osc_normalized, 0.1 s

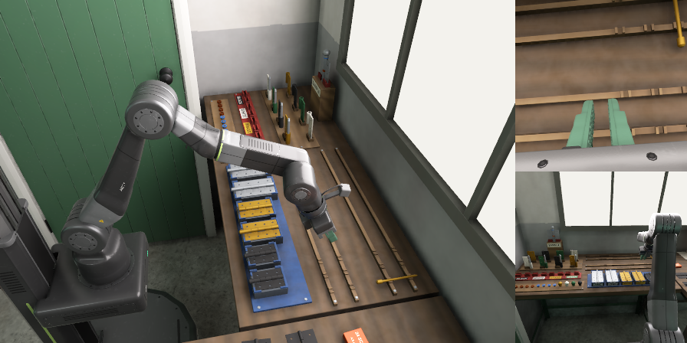R 706 -149 69, 44 0 -90, 1 -100 0, 15. Base. Camera 398 -806 881, 13 76 -64, 98 -18 -2

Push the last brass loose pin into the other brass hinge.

[0.099, -0.153, 0.001, 0.000, 0.000, 0.000, 0.72, 0.000, 0.000, 0.000]
